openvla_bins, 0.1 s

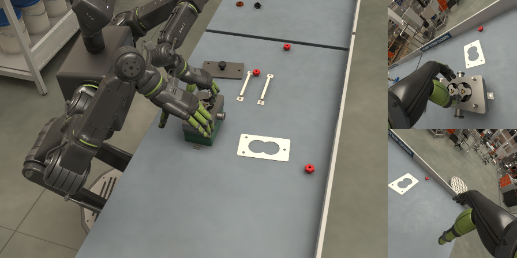R -21 -8 1038, 6 69 72, 98 7 -16, 96, tips 15 -12 123, 21 106 124, 4 106 125, -13 107 122, -28 104 102. L 27 -91 1391, 8 68 73, -99 16 -4, 44, tips 15 -17 125, 24 -76 125, 7 -76 125, -10 -41 66, -21 -39 60. Base. Camera 1092, -7 -69 -72

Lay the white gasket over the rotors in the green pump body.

128 128 128 128 128 128 255 128 128 128 128 128 128 128 128 128 128 128 128 128 128 128 128 126 126 128 128 128 118 128 128 128 128 128 128 128 128 128 128 128 128 128 128 128 128 128 128
